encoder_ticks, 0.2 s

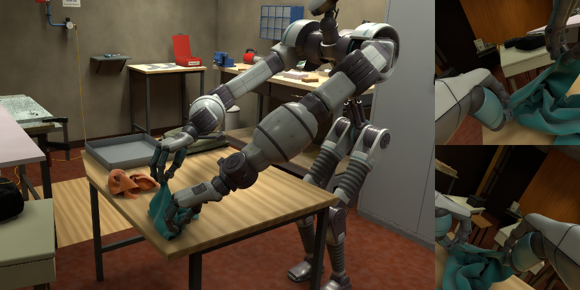R joints 87 13 -67 74 7 -51 61, 966 114 846, 41 12 -90, 89 14 42, 0, tips 23 51 152, 30 70 154, 6 67 153. L joints 119 32 -137 60 37 3 99, 989 262 755, 17 -30 -94, -97 9 -21, 1, tips 24 -52 149, 30 -73 153, 6 -72 152. Torso joints 421. Base. Camera 1522 1250 1372, -53 -79 -31, -83 55 3
3036,2192,1288,2885,2132,1466,2740,0,23,51,152,30,70,154,6,67,153,3403,2408,488,2736,2471,2082,3177,1,24,-52,149,30,-73,153,6,-72,152,421,0,0,2048

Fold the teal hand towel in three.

3036,2192,1288,2885,2132,1466,2740,0,25,77,140,29,52,146,7,59,150,3402,2414,494,2743,2469,2078,3172,0,25,-70,142,29,-57,147,6,-66,150,421,0,0,2048
